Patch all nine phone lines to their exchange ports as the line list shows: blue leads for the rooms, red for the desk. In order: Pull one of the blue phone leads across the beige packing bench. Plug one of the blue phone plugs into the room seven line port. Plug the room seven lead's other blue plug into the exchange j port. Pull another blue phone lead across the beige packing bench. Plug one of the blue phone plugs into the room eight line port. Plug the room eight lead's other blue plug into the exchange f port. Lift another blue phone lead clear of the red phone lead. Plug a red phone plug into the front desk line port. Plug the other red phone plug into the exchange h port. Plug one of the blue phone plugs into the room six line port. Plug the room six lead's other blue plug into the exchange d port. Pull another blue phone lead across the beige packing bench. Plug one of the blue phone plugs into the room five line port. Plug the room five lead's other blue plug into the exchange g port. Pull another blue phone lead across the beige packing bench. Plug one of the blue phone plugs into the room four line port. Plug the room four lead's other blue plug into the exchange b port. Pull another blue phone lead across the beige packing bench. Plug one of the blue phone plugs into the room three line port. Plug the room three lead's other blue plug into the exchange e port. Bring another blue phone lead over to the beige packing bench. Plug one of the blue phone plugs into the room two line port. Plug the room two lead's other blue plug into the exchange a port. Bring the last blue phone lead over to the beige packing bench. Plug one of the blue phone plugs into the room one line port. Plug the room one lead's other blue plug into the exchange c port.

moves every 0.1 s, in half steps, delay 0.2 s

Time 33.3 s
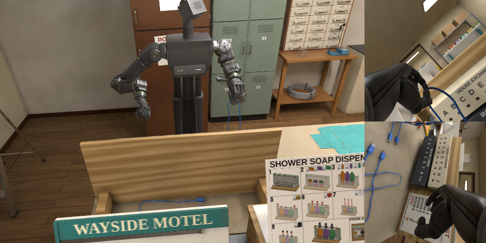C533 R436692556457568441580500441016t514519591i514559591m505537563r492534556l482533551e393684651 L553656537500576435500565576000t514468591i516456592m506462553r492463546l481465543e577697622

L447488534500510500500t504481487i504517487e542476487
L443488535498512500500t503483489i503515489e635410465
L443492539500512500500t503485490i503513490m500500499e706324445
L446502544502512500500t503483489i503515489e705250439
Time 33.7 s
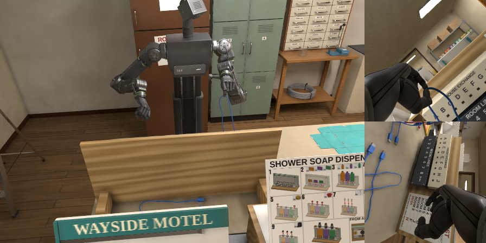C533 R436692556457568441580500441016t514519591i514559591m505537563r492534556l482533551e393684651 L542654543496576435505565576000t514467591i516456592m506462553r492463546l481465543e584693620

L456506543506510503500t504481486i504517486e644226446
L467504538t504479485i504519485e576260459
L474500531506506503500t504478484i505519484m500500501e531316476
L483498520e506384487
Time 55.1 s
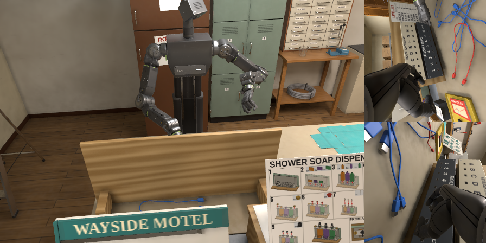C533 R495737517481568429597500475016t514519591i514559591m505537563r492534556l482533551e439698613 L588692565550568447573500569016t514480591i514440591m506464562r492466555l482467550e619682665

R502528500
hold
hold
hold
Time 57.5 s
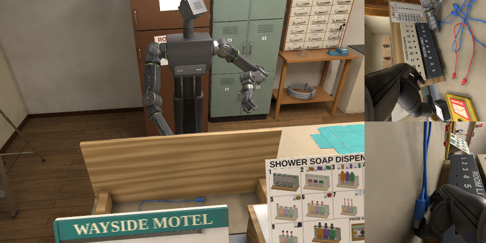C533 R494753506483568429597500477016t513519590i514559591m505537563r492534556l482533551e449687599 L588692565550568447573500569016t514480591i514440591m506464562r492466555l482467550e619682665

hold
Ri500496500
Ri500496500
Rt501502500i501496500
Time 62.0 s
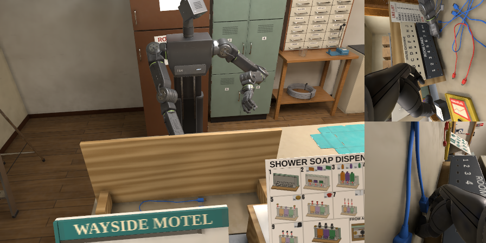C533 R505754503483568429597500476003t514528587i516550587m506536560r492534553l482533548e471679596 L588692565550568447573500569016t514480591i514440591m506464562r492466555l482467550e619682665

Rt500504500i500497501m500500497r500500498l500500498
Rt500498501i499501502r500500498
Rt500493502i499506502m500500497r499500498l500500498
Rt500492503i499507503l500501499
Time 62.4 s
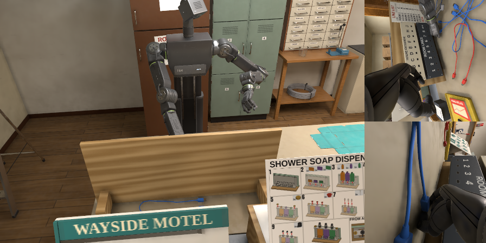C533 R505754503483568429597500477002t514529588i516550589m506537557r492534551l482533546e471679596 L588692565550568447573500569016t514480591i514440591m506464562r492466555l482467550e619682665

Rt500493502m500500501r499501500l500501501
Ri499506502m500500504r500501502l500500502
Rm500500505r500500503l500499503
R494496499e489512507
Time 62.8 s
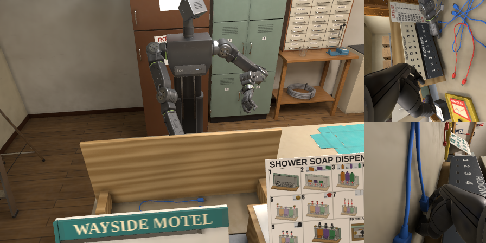C533 R505754503483568429597500477011t513522590i515555590m506536557r491534551l482534546e471679596 L588692565550568447573500569016t514480591i514440591m506464562r492466555l482467550e619682665

R494490499e476528515
R492480499498500502500m500500502r500500502l501500502e453544522
R497474512498500502500e434550528
R507472527m500500502r500500502e433548532
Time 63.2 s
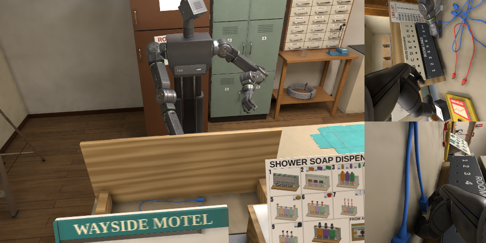C533 R505753503483568429597500477015t514520590i514559591m506536560r491534553l482533548e468683598 L588692565550568447573500569016t514480591i514440591m506464562r492466555l482467550e619682665

R511472538t500499500l500500501e447548538
R506478529e470532530
hold
hold
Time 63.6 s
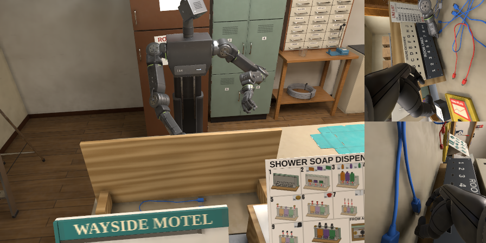C533 R506748507483568429597501477015t514520590i514559591m506536562r492534555l482533550e458691603 L588692565550568447573500569016t514480591i514440591m506464562r492466555l482467550e619682665

R498498502500500498500
hold
hold
hold
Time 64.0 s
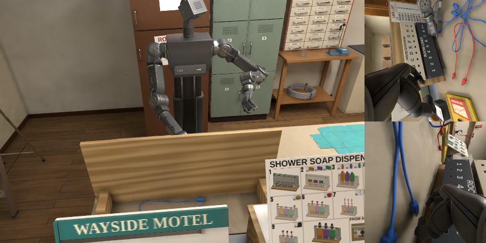C533 R507748507483568429597500477016t514519590i514559591m506536562r492534555l482533550e458691604 L588692565550568447573500569016t514480591i514440591m506464562r492466555l482467550e619682665

R500486502
R499472504
R499446510
R499422520500498500500
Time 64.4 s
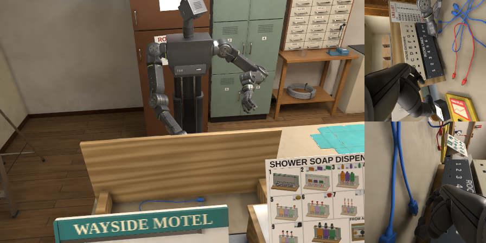C533 R507746507483568429597500477016t514519590i514559591m506536562r492534555l482533550e457692604 L588692565550568447573500569016t514480591i514440591m506464562r492466555l482467550e619682665

R500410546500494500500
R499412568500490500500
R501432571500490500500e447522534
R501454555500492500500e455508519
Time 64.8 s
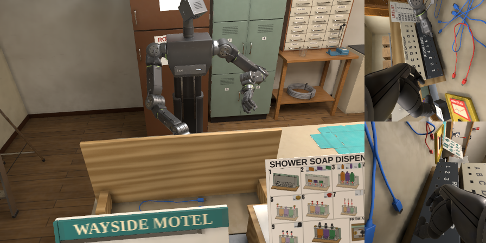C533 R507732514485568428598500480016t514519590i514559591m506536562r492534555l482533550e449697610 L588692565550568447573500569016t514480591i514440591m506464562r492466555l482467550e619682665

R502476532e471500504
hold
hold
hold
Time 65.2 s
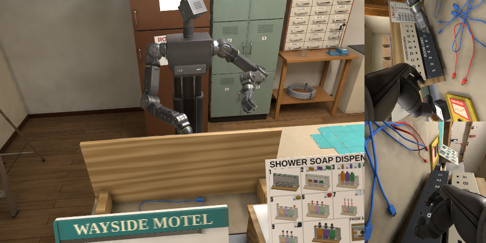C533 R507726521488568428599500483016t514519590i514559591m506536562r492534555l482533550e444698612 L588692565550568447573500569016t514480591i514440591m506464562r492466555l482467550e619682665

hold
B503500500
B512499499
B520499499
B519499499
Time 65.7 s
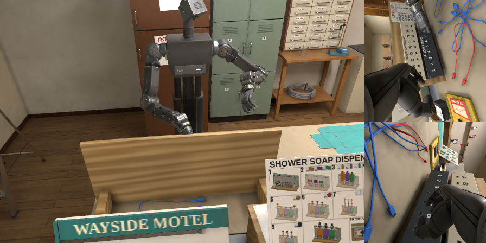C533 R508726520488568428599500483016t514519590i514559591m506536562r492534555l482533550e443698610 L588692565550568447573500569016t514480591i514440591m506464562r492466555l482467550e619682663

B510499500
hold
hold
hold
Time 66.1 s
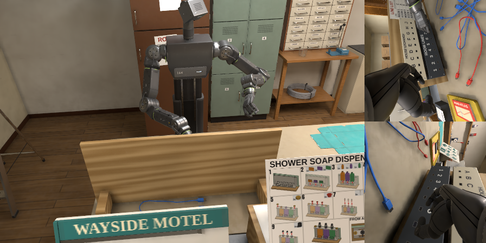C533 R507728512488569429599500483016t514519590i514559591m506536562r492534555l482533550e443698605 L588693556550569447573500568016t514480591i514440591m506464562r492466555l482467550e619682658

hold
hold
hold
hold
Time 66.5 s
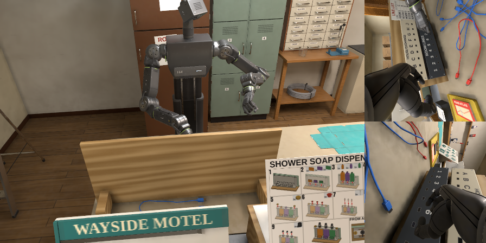C533 R507726514488568428599500483016t514519590i514559591m506536562r492534555l482533550e443698605 L588692558550568447573500569016t514480591i514440591m506464562r492466555l482467550e619682658

hold
hold
hold
hold
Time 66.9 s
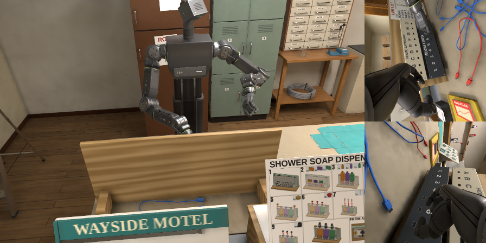C533 R507726514488568428599500483016t514519590i514559591m506536562r492534555l482533550e443698605 L588692558550568447573500568016t514480591i514440591m506464562r492466555l482467550e619682658

hold
R497498512
R497498524
R494500544
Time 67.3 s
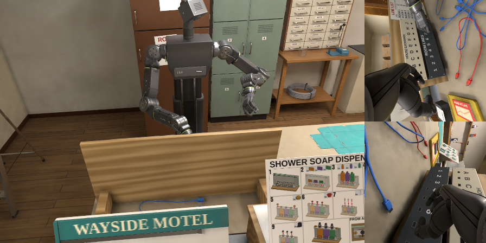C533 R507726514488568428599500483016t514519590i514559591m506536562r492534555l482533550e443698606 L588692558550568447573500568016t514480591i514440591m506464562r492466555l482467550e619682658

R495506552
R497530520
R499556476
R502576454
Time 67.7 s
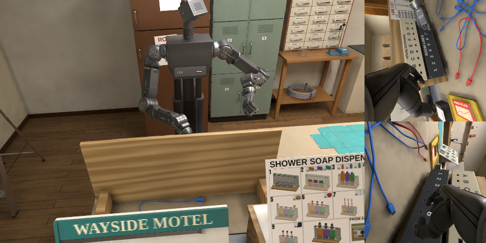C533 R507727520488568428599500483016t514519590i514559591m506536562r492534555l482533550e441701611 L588692558550568447573500568016t514480591i514440591m506464562r492466555l482467550e619682658

R499580460
R499566480
R497544494
R498522502
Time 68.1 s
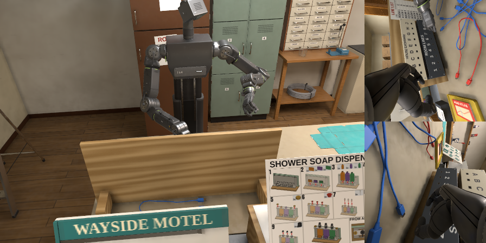C533 R507740514488568428599500483016t514519590i514559591m506536562r492534555l482533550e446699606 L588692558550568447573500569016t514480591i514440591m506464562r492466555l482467550e619682658

hold
hold
hold
hold
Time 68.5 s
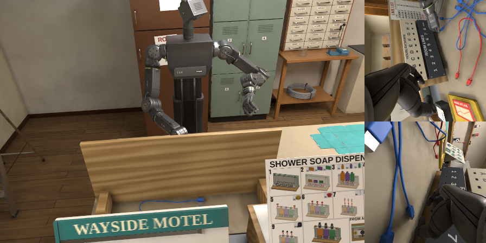C533 R507744513488568428599500483016t514519590i514559591m506536562r492534555l482533550e446699606 L588692558550568447573500568016t514480591i514440591m506464562r492466555l482467550e619682658

R499508496
R497520492
R496536487
R495546489
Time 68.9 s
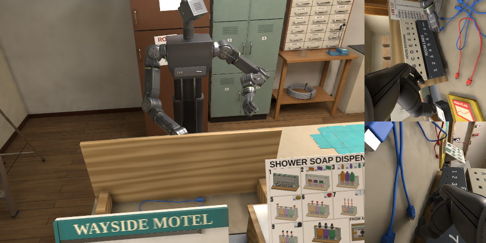C533 R507746512488568428599500483016t514519590i514559591m506536562r492534555l482533550e447698605 L588692558550568447573500568016t514480591i514440591m506464562r492466555l482467550e619682658

R495540493
R496528498
hold
hold
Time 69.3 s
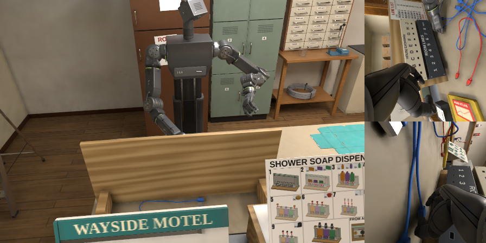C533 R507753511488568428599500483016t514519590i514559591m506536562r492534555l482533550e450697603 L588692558550568447573500568016t514480591i514440591m506464562r492466555l482467550e619682658

hold
hold
Rt501505501i501496501
hold
Rt501504500i501495500
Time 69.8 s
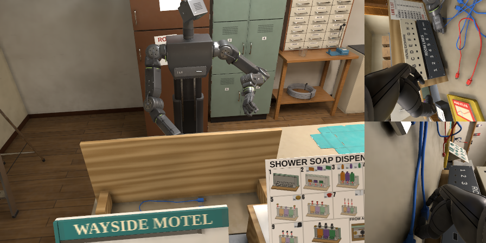C533 R507753511488568428599500483015t514520590i514558591m506536562r492534555l482533550e450696603 L588692558550568447573500568016t514480591i514440591m506464562r492466555l482467550e619682658

Rt500503500i500495500
Ri500495500
Rt500502500i500495500
Rt501502500i501495500
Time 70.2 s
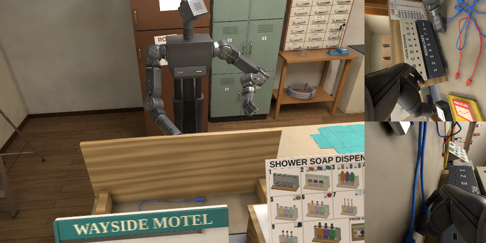C533 R507753511488568428599500483007t514525591i515552592m506536562r492534555l482533550e450696603 L588692558550568447573500568016t514480591i514440591m506464562r492466555l482467550e619682658

Rt501503500
Rt501503498i501496498
Rt501512494i502488493m500500498r500500498l500500498
Rt502519488i504482486m500500497
Rt503520488i505481486r500500497l501500498
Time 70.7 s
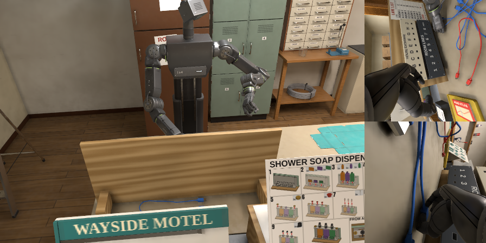C533 R507753511488568428599500483004t514526591i515550592m506536562r492534555l482533550e450696603 L588692558550568447573500568016t514480591i514440591m506464562r492466555l482467550e619682658

Rt503521488i505480486m500500497l501501498
Rm500500497r500500498
Rt503520488r500500498l500500498
Rt502519489i504481487m500500497r500500498l500500498
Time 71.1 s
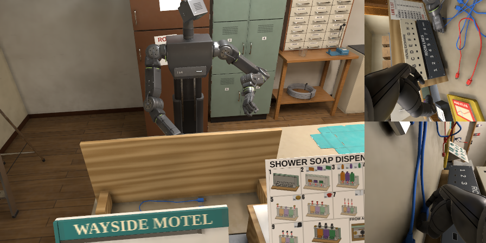C533 R507753511488568428599500483004t515527590i515550592m506536558r492534552l482533547e450696603 L588692558550568447573500568016t514480591i514440591m506464562r492466555l482467550e619682658

Rt502517490i504482488r500500498
Ri504483489m500500498r500500498l500501498
R498496502t502516491m500500498r500501498
R498486502t502515492i504484490m500501498l500501498
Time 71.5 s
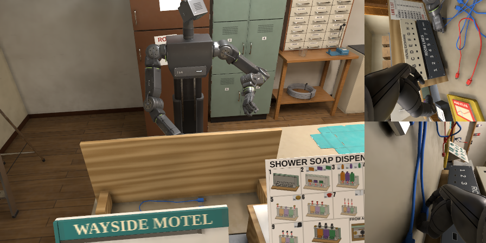C533 R507753511488568428599500483004t515527591i515550592m506537555r492534550l482534545e450696603 L588692558550568447573500568016t514480591i514440591m506464562r492466555l482467550e619682658

R498462504500498500500t502517490i504482488r500501499
R495432507500494500500t501513493i503486491m500501499r500501499
R489412509498482500500t500510495i502489494r500501499
R479410507500466498500t501512494i503487492e415458467
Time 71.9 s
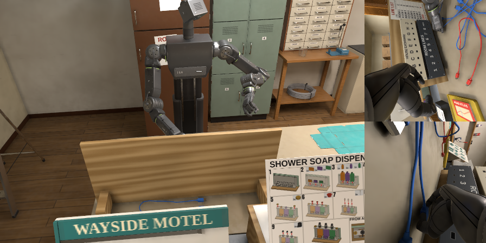C533 R507750511488568428599500484004t515527591i515550592m506537553r492535548l482535543e447697603 L588692558550568447573500568016t514480591i514440591m506464562r492466555l482467550e619682658

R479432493500462498500t501514492i503485490
R484466468500470498500t502516491i504483489
R494492453t502518489i504482487
R498502455t503520488i505480485
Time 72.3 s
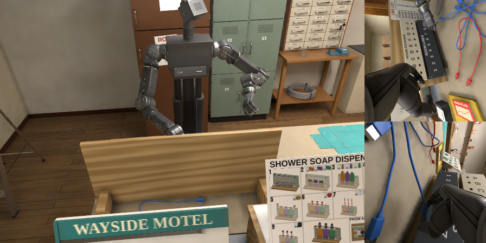C533 R504736511501568427600500501004t514527590i515550592m506538553r492536547l482535543e436689597 L588692558550568447573500568016t514480591i514440591m506464562r492466555l482467550e619682658

R499502474t503521487i505479484
R499500490
Rt502517490i504483488r499501499
Rt501513493i503487492m500501499l500501499
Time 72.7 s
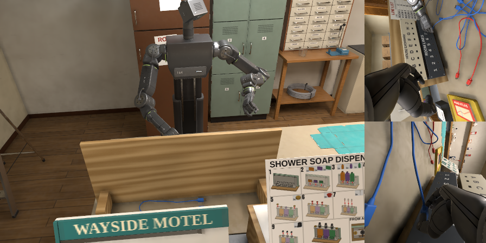C533 R504737504504568427600499505004t515527591i515550592m506538553r492536547l482535543e440686593 L588692558550568447573500568016t514480591i514440591m506464562r492466555l482467550e619682658

Rt500510495i502489494
hold
Rm500499500
R500498502502498500500
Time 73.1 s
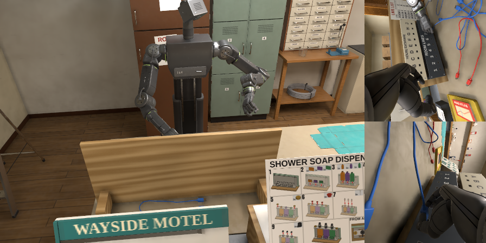C533 R504737503504568427600499505005t515526591i515550592m506539552r491536547l481536542e440686592 L588692558550568447573500568016t514480591i514440591m506464562r492466555l482467550e619682658

R500494498506494497500
R501492494508492497500
R501494494506494497500
R501496494
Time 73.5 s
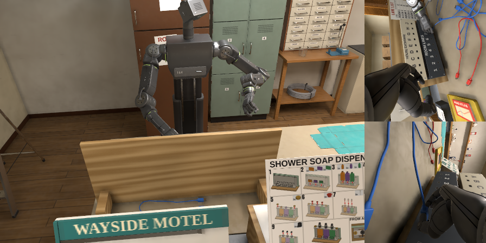C533 R504736503506570428600499507004t514526591i515550592m506538552r491536547l481536542e441685591 L588692558550568447573500568016t514480591i514440591m506464562r492466555l482467550e619682658

R499496494
R499498494
R499498494
R499498494
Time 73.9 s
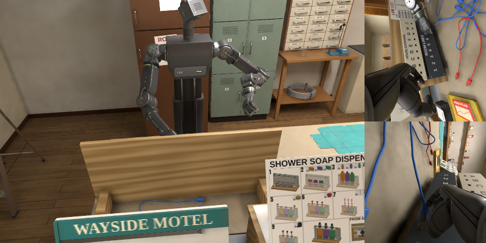C533 R505736501508571430600498509004t514526591i515550592m506538552r491536547l481536542e443684590 L588692558550568447573500568016t514480591i514440591m506464562r492466555l482467550e619682658

R499498494
R499498492t501512494i503487492l500499501
R499498490t501514493i503485490
Rt502516491i504483488
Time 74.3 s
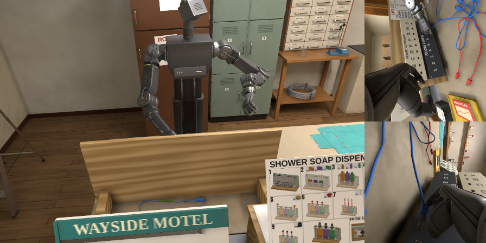C533 R505736501508571430600498509004t515526590i515550592m506538552r491536547l481536542e445683590 L588692558550568447573500568016t514480591i514440591m506464562r492466555l482467550e619682658

R499498494t502519490i504482487
Rt501521488i504480485
Rt502521487i505479484
hold
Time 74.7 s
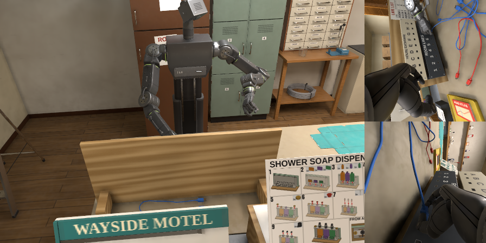C533 R505736500508571430600498509004t515526590i515549592m506538552r491536547l481535543e446683589 L588692558550568447573500568016t514480591i514440591m506464562r492466555l482467550e619682658

hold
hold
R498498500t500512495i502488494
R498498502t500499500i500499500
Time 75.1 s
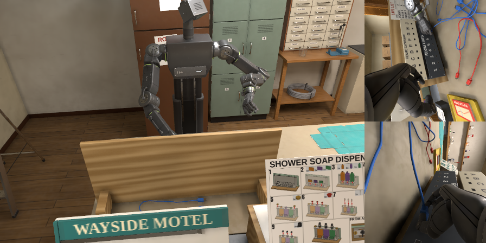C533 R505736499508571430600498509004t515526590i515549592m506538552r491536547l481535543e446683589 L588692558550568447573500568016t514480591i514440591m506464562r492466555l482467550e619682658

R497500510i500501500
R496500518t500498500i500502500
R494502530t500498500i500503500
R494502533t500497500
R495502528t500499500
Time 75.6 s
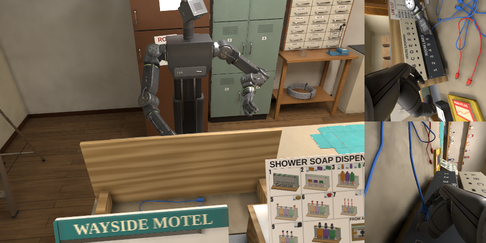C533 R505736501508571430600498509007t515525591i515551592m506538552r491537547l481535543e443684590 L588692558550568447573500568016t514480591i514440591m506464562r492466555l482467550e619682658

Rt500501500i500502500m500499503r500499502l501499502
Rm500499506r500499503l500499503
Rt499503500i500496500m499499510r501498509l501498507
Rt499505500i500494500
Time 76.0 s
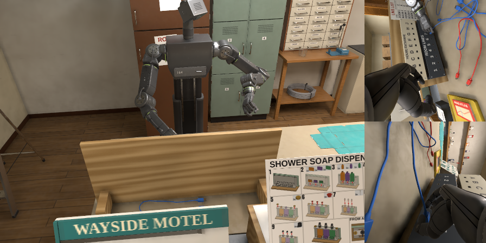C533 R504737505508571430600498509009t515524591i515554592m506537553r491536548l481534544e440685592 L588692558550568447573500568016t514480591i514440591m506464562r492466555l482467550e619682658

hold
hold
hold
Rt500501500
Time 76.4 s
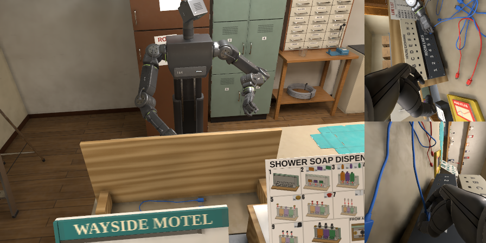C533 R504737505508571430600498509001t514528591i515549592m505536562r492534556l482533550e440685592 L588692558550568447573500568016t514480591i514440591m506464562r492466555l482467550e619682658

Ri500499499
Rt501502498i501495497m500501500r500500499
Rt500501500i500499500
R499498496t501502499i501497499
R499498490t501506497i501494497m500500498r500500498l500501498
R500498486t500499500i500499500m500500501r500499500l501500500
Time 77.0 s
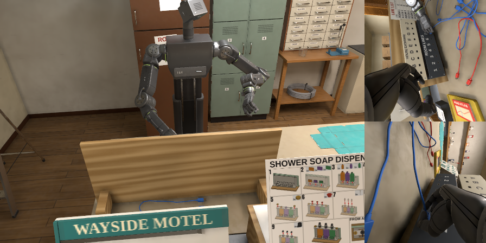C533 R504737504508571430600498509000t515530590i516547591m505537562r492534555l482533550e440685592 L588692558550568447573500568016t514480591i514440591m506464562r492466555l482467550e619682658

R500496482t500502500i500498500m501500500
R499496480t500504499i501496498m500500498r500500498l500500498
R499496480l500500498
Rm500500497
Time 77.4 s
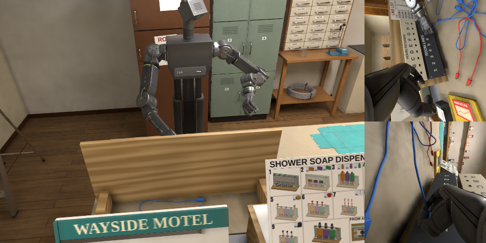C533 R505737503508571430600498509000t516531589i516545591m505537562r492533555l483533550e443684591 L588692558550568447573500568016t514480591i514440591m506464562r492466555l482467550e619682658

Ri500496499m500500497r500500498l501500498
R499498492t499505499r500500498
Ri500495499m500500497r500500498
Rr500500498l500500498
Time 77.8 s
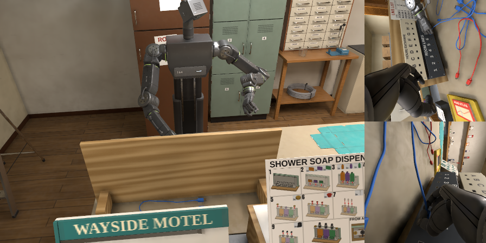C533 R505737501508571430600498509000t517532589i516545590m505537558r492534552l483533547e445684590 L588692558550568447573500568016t514480591i514440591m506464562r492466555l482467550e619682658

Ri501496499
R496496498t498502499i500499499m500500501r499500500l500501500
R496494503t498496501i499505501m500500502r499500503l500500502
R497490508t497492502i498510502m500499506l500499503
